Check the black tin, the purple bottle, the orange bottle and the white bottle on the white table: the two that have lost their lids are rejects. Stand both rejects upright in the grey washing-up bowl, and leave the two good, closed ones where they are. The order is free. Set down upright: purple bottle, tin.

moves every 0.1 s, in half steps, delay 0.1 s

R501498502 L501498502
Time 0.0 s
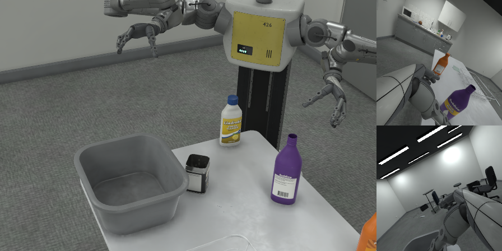C534 R459695662495542409402479496104t509490633i525612635m507613635r489613631e429695771 L615736628429549449437491577104t509510633i525388635m506387635r489387631e717716692

R512498499t500501500i500498500r500497500
R527498497502502499500t500508502i500496501m500498500
R551500490503504498500t500502500i500499500r500499500
R573504483506506498500m500497500r500499500
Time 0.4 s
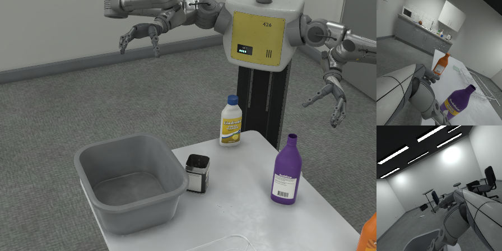C534 R462695661495542410402480496100t509494634i525609636m507612635r489610631e430695768 L615735628430549449437491577104t509510633i525388635m506387635r489387631e717716692

R590510476508506497500e538480381
R600518469510508493500t500499500m500499500e552450376
R601528464510510493500i500499500e567442373
R596540460513512494500e576442379
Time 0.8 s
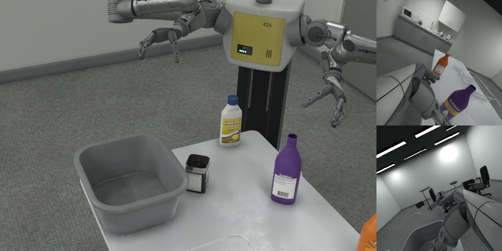C534 R480698655492548412401483500101t509492633i525610635m507610635r489610631e436691746 L615736628430549448437491577104t509510633i525388635m506387635r489387631e717716692

R586552456514512493500e583438394
R575560454514512493500e586446406
R563570453513512491500e580468418
R553578453513512491500e578480426
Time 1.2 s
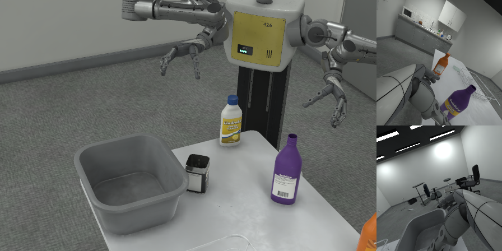C534 R497710646486555418401487508101t509493634i525609635m507610635r489610631e452679723 L615736628430549448437491577104t509510633i525388635m506387635r489387631e717716692

R541584451515512490500e575484435 L498498504
R534588451515512490500e576486442
R529590449512510489500e574490448
R525592452511510491500e573498451
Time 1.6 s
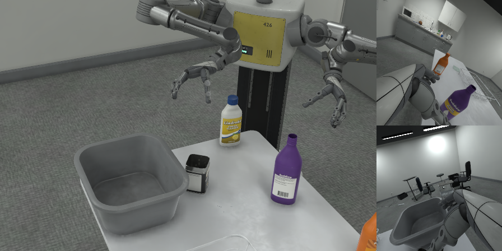C534 R506731634483564425402493517101t509493634i525609635m507610635r489610631e472675707 L615736628430549448437491577104t509510633i525388635m506387635r489387631e717716692

R523590451511510491500e571510452
R523592451511510491500e563536453
R522586454511508491500
R521580459509506492500
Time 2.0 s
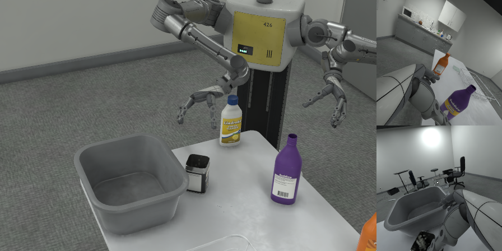C534 R511750623481570432403498524101t509493634i525609635m507610635r489610631e485681697 L615736628430549449437491577104t509510633i525388635m506387635r489387631e717716692

R517562467506504494500
R510546479502502496500
R505526489
hold
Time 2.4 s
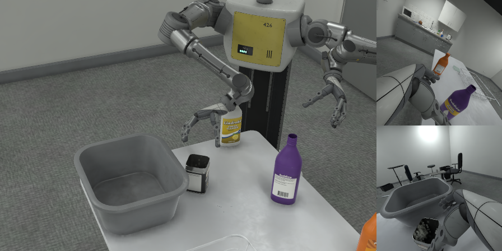C534 R514760618481573434404500527101t509493634i525609635m507610635r489610631e490688693 L615736628429549449437491577104t509510633i525388635m506387635r489387631e717716692

hold
R499498503
hold
R499502498
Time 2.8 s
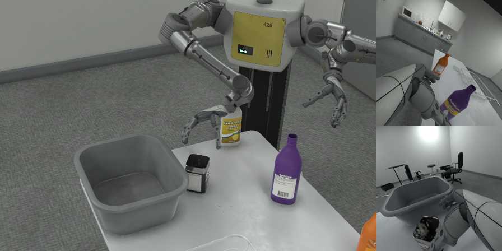C534 R514761618482573434404500526101t509493634i525609635m507610635r489610631e490689693 L615736628429549449437491577104t509510633i525388635m506387635r489387631e717716692

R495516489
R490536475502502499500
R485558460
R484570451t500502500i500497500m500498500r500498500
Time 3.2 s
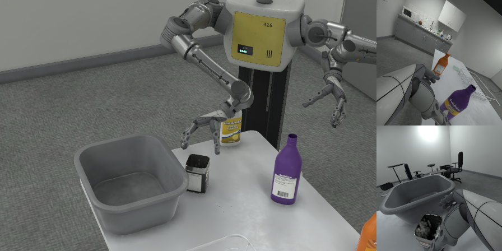C534 R512768612481573435404500527101t509493634i525609635m507610635r489610631e493695691 L615736628429549449437491577104t509510633i525388635m506387635r489387631e717716692

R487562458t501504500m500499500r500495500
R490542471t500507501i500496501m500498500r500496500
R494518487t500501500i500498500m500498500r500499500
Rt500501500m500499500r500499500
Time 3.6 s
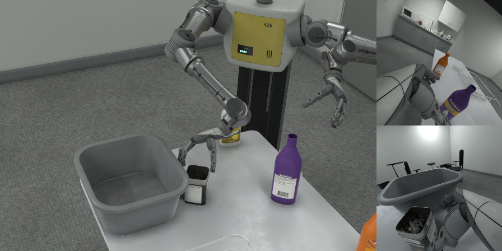C534 R510778605481574435404500527092t510498634i525605636m506608635r489606631e496703689 L615736628429549449437491577104t509510633i525388635m506387635r489387631e717716692

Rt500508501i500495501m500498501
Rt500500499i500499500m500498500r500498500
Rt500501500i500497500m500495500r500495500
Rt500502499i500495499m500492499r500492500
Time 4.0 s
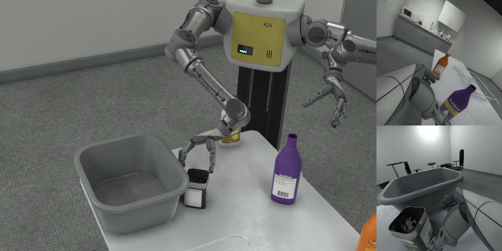C534 R510778605482573435404500527087t510501634i525602636m506605636r489604631e496703689 L615736628429549449437491577104t509510633i525388635m506387635r489387631e717716692

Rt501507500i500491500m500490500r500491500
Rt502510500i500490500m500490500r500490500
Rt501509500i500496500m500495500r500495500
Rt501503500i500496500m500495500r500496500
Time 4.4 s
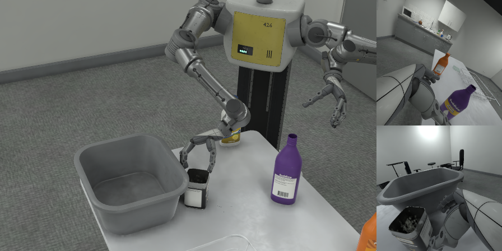C534 R510778605482573434404500527066t512510634i525591636m506593635r489592631e496703689 L615736628429549449437491577104t509510633i525388635m506387635r489387631e717716692

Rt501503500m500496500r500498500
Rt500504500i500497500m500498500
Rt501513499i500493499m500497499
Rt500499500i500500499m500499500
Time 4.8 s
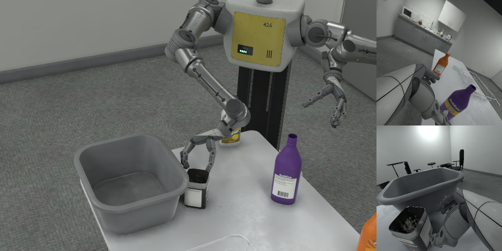C534 R510778605482573435404500527059t513514634i525588636m506590635r489590631e496703689 L615736628429549449437491577104t509510633i525388635m506387635r489387631e717716692

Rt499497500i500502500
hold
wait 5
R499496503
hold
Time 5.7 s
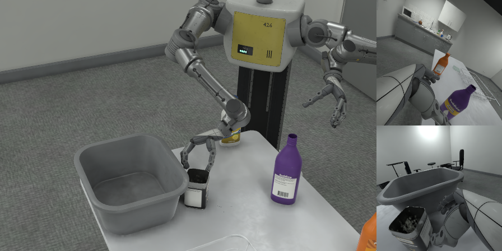C534 R510778605482573435404500527059t513514634i525589635m506589635r489590631e496703689 L615736628429549449437491577104t509510633i525388635m506387635r489387631e717716692

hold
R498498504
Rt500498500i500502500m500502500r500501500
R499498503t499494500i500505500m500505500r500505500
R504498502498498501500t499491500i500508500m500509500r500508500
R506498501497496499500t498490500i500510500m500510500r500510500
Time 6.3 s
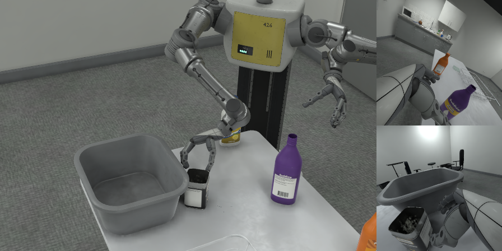C534 R510778605482573434404500527066t512510634i525592635m506592635r489593631e496703689 L615736628429549449437491577104t509510633i525388635m506387635r489387631e717716692

R504500499497496499500t498489500i500511500m500511500r500511500
R503500498498496501500t499491500i500509500m500509500r500509500
R504500499498496501500
R506498498498496501500m500502500
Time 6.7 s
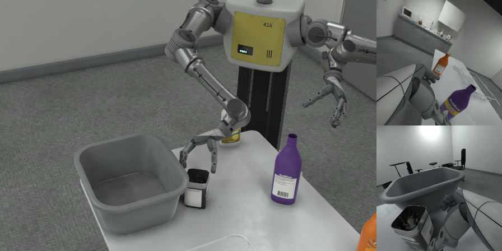C534 R512778605483572433403500524093t510497634i525606636m506605635r489606631e497703689 L615736628429549449437491577104t509510633i525388635m506387635r489387631e717716692

R503498498497496499500
R504498495497496499500
R501498494
R500498493498498501500
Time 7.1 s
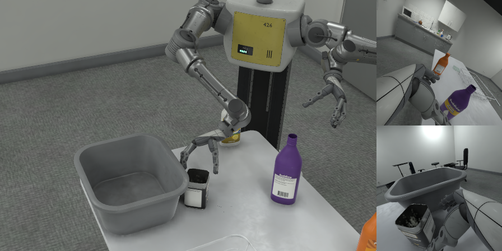C534 R512778604485571432402500522095t510496634i525606635m506606635r489607631e497703689 L615736628429549449437491577104t509510633i525388635m506387635r489387631e717716692

R498498489
R494498484
R493498478
R490498468
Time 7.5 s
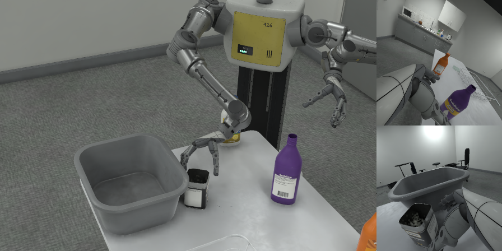C534 R512778601485571431402500521095t510496634i525606635m506606635r489607631e498704689 L615736628429549449437491577104t509510633i525388635m506387635r489387631e717716692

R492496460
R490496456
R490496456
R490496463
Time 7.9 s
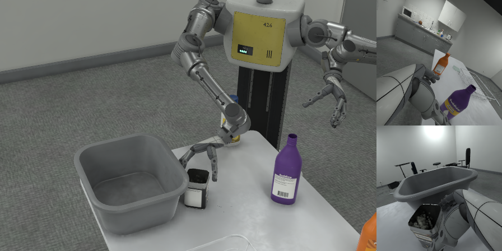C534 R511778593485571431402500521095t510496634i525606635m506606635r489607631e503707688 L615736628429549449437491577104t509510633i525388635m506387635r489387631e717716692

R494496473t500501500i500498500m500498500r500498500
R494498484i500499500m500499500
R497498492t500507501i500496501m500498500r500498500
Rt500500499i500499500
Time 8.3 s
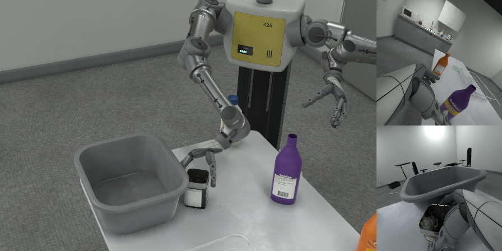C534 R509778586485571431402500521092t510497634i525605636m506605635r489605631e508710687 L615736628429549449437491577104t509510633i525388635m506387635r489387631e717716692

Rt500501500
Rt500508501i500495500m500497500r500495500
Rt500501500i500500499m500498500r500498500
Rt500502499i500498500m500496500r500496500
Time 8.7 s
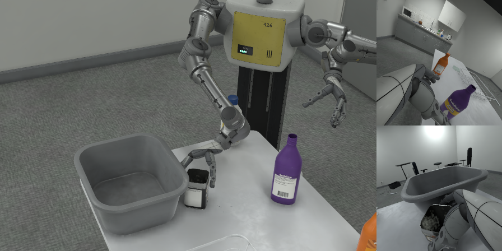C534 R509778586485571431402500521086t510501634i525602636m506603635r489603631e508710687 L615736628429549449437491577104t509510633i525388635m506387635r489387631e717716692

Rt501503499i500496500m500493500r500495500
Rt501508500i500491500m500490500r500491500
Rt502510500i500490500m500490500r500495500
Rt500499500i500496500m500495500r500495500
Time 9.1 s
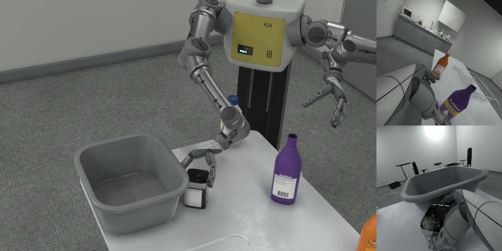C534 R509778586485571431402500521072t511506634i525595635m506594635r489595631e508710687 L615736628429549449437491577104t509510633i525388635m506387635r489387631e717716692

Rt500502500i500499500m500499500r500495500
Rt500511500i500495500m500498499r500495500
Rt501521499i499491500m500496499r500498500
Rt501524498i499489499m500494499r500497500
Rt501524498i499488499m500493499
Rt501524498m500492499
Rt501524498
Rt501524498
Rt501524498
Rt501524498
Rt501524498
Rt501524498
R498496504t501524498
Rt501524498
Rt501524498
Rt501524498
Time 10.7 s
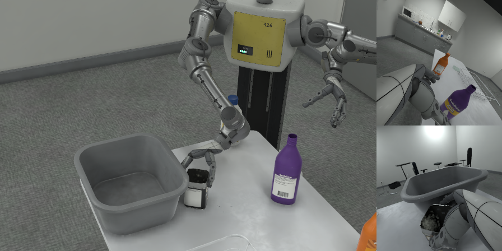C534 R509778586485571431402500521068t512508634i524592635m506592635r489592631e508710687 L615736628429549449437491577104t509510633i525388635m506387635r489387631e717716692

R501494504t501524498
R508486509t501524498
R518472512t501524498
R524458515t501524498
R524446515t501524498
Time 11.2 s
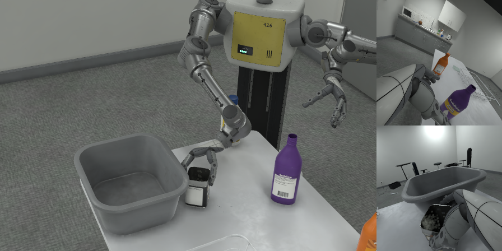C534 R511776586485571431402500521068t512508634i524592635m506592635r489592631e508708687 L615736628429549449437491577104t509510633i525388635m506387635r489387631e717716692

R521440513t501524498
R514440510t501524498
R507448507t501524498
R503462505t501524498
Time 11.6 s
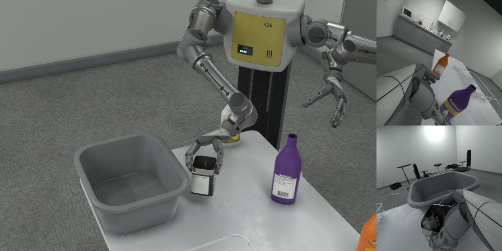C534 R515765588485571431402500521068t512508634i524592635m506592635r489592631e507701687 L615736628429549449437491577104t509510633i525388635m506387635r489387631e717716692

R502480503t501524498
Rt501524498m500493500
Rt501524498
Rt501524498
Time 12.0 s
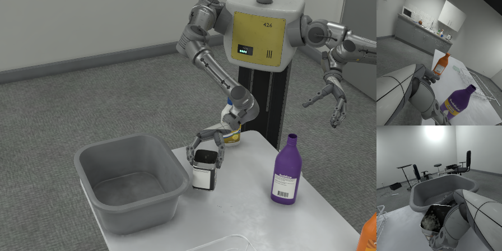C534 R516760589485571431402500521068t512508634i524592635m506592635r489592631e507698687 L615736628429549449437491577104t509510633i525388635m506387635r489387631e717716692

R501492504t500524498i500488500m500493499
R501476504t500524498
R498454504500498500500t500524498
R498426504t500524498
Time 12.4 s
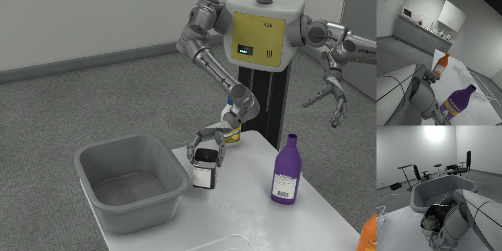C534 R516758589485571431402500521068t512508634i525592636m506592636r489592632e507697687 L615736628429549449437491577104t509510633i525388635m506387635r489387631e717716692

R495406503502496499500t500524498
R491394504t500524498
R477396501500496500500t500524498
R457416500500496500500t500524498
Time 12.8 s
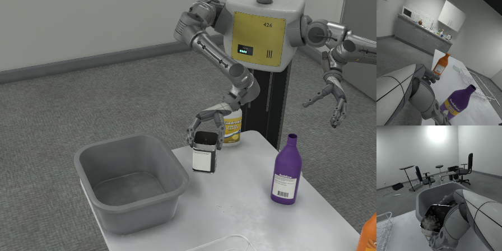C534 R515739589487571431402500519068t512508634i525592636m507592636r489592631e504686689 L615736628429549449437491577104t509510633i525388635m506387635r489387631e717716692

R433438497500494500500t500524498
R406464496500494500500t500524498
R388482495500494500500t500524498
R381494495499494498500t500524498
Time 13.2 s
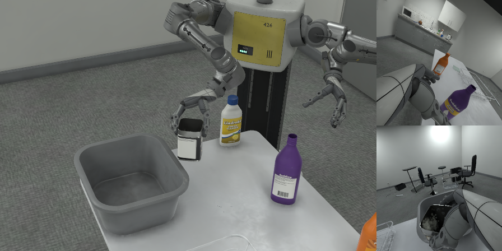C534 R497729587490572431401500514068t512508634i525592636m507592636r489592632e491679695 L615736628429549449437491577104t509510633i525388635m506387635r489387631e717716692

R381494495497494499500t500524498
R381496495498494501500t500524498
R380498494500492500500t500524498
R380506494500492500500t500524498
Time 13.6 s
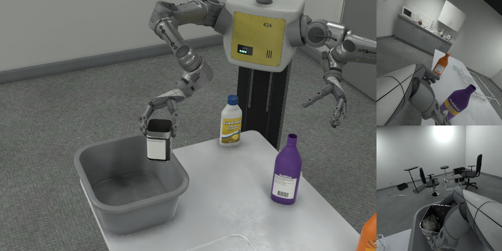C534 R473729585494572431400500509068t512508634i525592636m507592636r489592632e478681701 L615736628429549449437491577104t509510633i525388635m506387635r489387631e717716692

R381516495500494500500t500524498
R391534496498494501500t500524498
R404554497498494501500t500524498
R422578499498494501500t500524498
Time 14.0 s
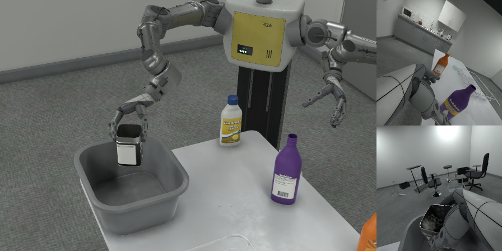C534 R451736583497572431400500504068t512508634i525592636m507592636r489592632e471688704 L615736628429549449437491577104t509510633i525388635m506387635r489387631e717716692

R440596500500494500500t500524498
R462610501t500524498
R481612503498496501500t500524498
R495608503t500524498
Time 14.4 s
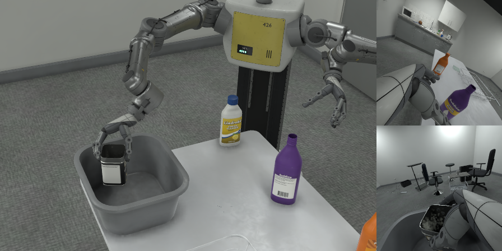C534 R442754583499572431400500501068t512508634i525592636m507592636r489592632e469698703 L615736628429549449437491577104t509510633i525388635m506387635r489387631e717716692

R501596504t500524498
R503576505499500498500t500524498
R503556505t500524498
R501538504500500500500t500524498
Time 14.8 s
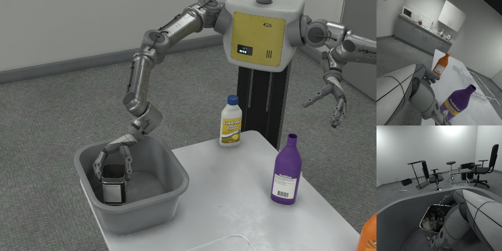C534 R441774583500572430400500500068t512508634i525592636m507592636r489592632e472711701 L615736628429549449437491577104t509510633i525388635m506387635r489387631e717716692

R501526504t500524498
R501510504t500524498
Rt500524498
Rt500524498
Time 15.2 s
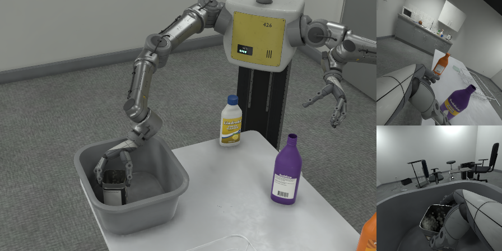C534 R441777583500572430400499500068t512508634i525592636m507592636r489592632e473713700 L615736628429549449437491577104t509510633i525388635m506387635r489387631e717716692

R501500504t500524498i499488499
R501502504t500517499i499492499m500495499r500498500
Rt500505500i500498500m500499500r500499500
Rt500499500i500500501m500501500r500501500
Ri500500501
Rt500499500i500501500m500501500r500501500
Rm500501500r500501500
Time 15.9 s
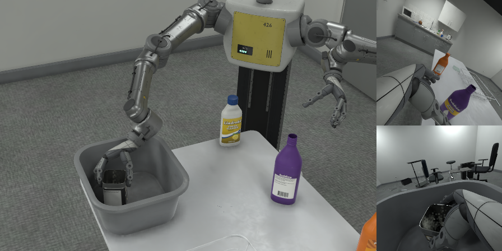C534 R441777583500572430400500500072t511506634i525594636m507594635r489594631e473714700 L615736628429549449437491577104t509510633i525388635m506387635r489387631e717716692

Rt500497500i500503500m500503500r500504500
Rt499493500i500507500m500507500r500508500
Rt499494500i500507500m500508500r500508500
hold
hold
